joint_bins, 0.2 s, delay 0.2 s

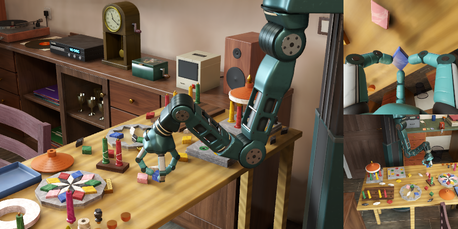R joints -20 9 126 -23 -100 -154, 426 79 897, 0 0 -100, -95 30 0, 36, tips 0 -27 136, 23 13 136, -22 13 136. Torso joints 666. Base. Camera 326 1380 1615, 4 -93 -37, -100 -5 0

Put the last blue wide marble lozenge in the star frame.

148 130 125 123 128 135 36 128 128 128 128 128 128 128 128 128 128 128 128 128
